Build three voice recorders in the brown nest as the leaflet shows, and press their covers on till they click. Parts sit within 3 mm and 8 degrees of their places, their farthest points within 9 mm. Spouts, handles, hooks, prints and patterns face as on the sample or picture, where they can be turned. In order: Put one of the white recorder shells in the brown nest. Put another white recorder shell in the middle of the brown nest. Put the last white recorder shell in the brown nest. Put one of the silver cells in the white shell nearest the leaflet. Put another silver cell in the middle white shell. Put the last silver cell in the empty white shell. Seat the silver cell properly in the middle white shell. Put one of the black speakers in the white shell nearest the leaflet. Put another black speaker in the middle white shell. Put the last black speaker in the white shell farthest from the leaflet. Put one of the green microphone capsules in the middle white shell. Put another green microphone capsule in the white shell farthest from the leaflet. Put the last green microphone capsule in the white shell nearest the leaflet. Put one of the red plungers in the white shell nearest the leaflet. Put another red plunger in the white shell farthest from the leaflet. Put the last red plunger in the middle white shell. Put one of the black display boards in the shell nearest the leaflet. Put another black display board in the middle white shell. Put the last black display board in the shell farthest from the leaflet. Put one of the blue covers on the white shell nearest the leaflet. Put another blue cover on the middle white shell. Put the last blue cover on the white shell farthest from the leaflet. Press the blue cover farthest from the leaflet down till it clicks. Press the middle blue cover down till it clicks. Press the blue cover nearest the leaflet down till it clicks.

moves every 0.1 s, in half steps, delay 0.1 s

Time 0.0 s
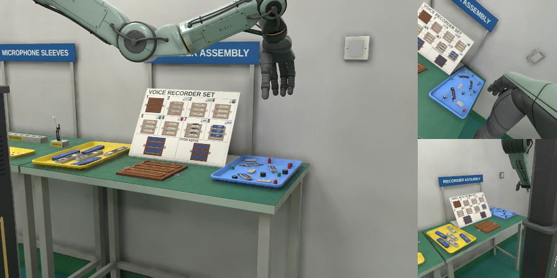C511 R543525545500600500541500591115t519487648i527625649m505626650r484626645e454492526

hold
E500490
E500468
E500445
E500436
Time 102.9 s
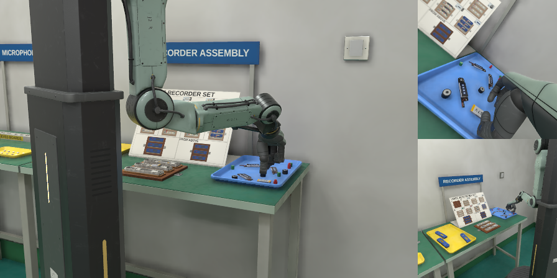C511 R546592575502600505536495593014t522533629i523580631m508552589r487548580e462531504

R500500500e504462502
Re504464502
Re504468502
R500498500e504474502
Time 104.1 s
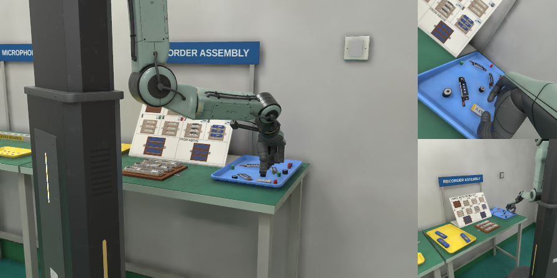C511 R545592574501600502536498593013t522533629i523579631m508552589r487548580e464518505

R490512482468500512500t499500500i500499500m500500501r500500501
R492508484474500510500t500502499i500498499m500500499r500500499
R494504490484500506500t500500501i500501501m500500502r500500502
R498502494492500502500i500501500
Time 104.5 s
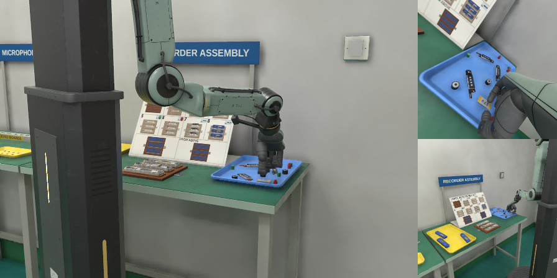C511 R543594570493598483535518592010t522535628i523577630m508552589r487548579e468518507

R500500498r500500501
hold
hold
hold
R498504500
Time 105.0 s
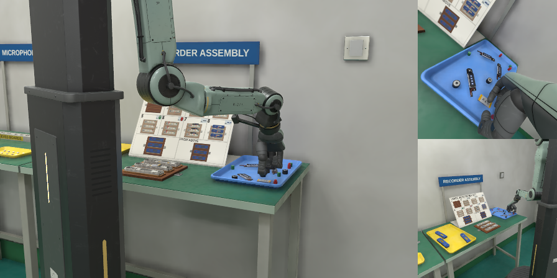C511 R543595570493598481535521591011t522535629i523578630m508552590r487548580e468518508

R498510500
R500516502
R502520502
R500518500
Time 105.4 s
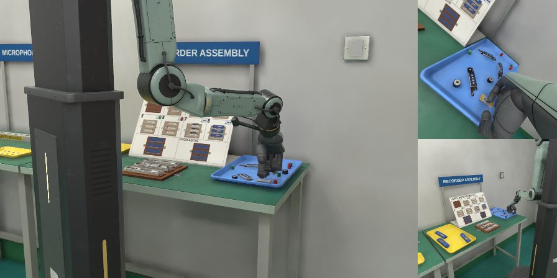C511 R543597570493598481535521591011t522535629i523578630m508552590r487548580e469518508

R502510500
R506504506500500500500
R512502510
R516502512i499501501
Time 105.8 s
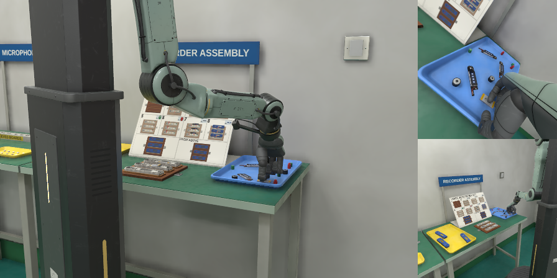C511 R544599571493598481535521591010t522535629i524577630m508552590r487548580e470518509

R514500512
R508496508i499501502
R502490502i500501501
R500484500
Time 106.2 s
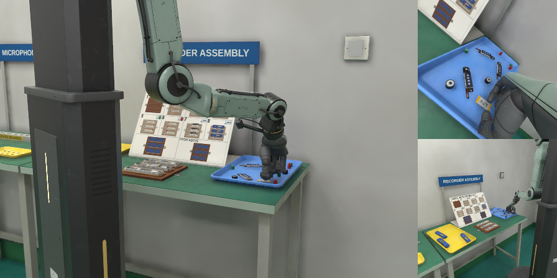C511 R547599573492598481535521591011t522535629i523578631m508552590r487548580e473518511

R500482500502500500500
R504488506508500498500
R506496510518500494500
R508498516526500490500
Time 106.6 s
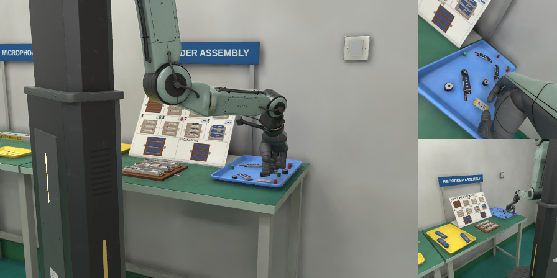C511 R547596574494599485535516592011t522535629i523578631m508552590r487548580e472518510

R508498516530500488500
R506500512522500492500
R504500506512500496500
R502502502506500498500
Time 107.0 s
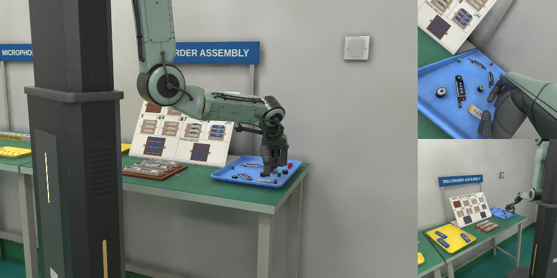C511 R549595577501600503535497593011t522535629i523578631m508552590r487548580e469518507

R500502500
hold
hold
hold
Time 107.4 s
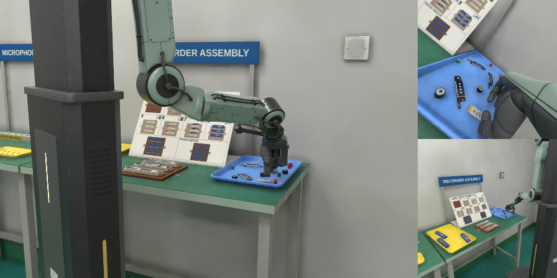C511 R549596578502600505535495593011t522535629i523578631m508552590r487548580e468518507

R496500498496500500500
R494502494492500502500
R488502486486500506500
R484502480480500508500
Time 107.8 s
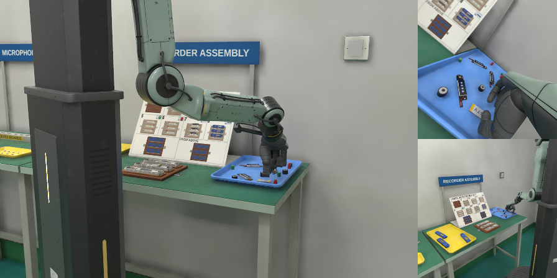C511 R548596576500600500536500593011t522535629i523578631m508552590r487548580e468518507

R482502478476500508500
R484504478476500508500
R488504484482500506500
R492504490490500504500
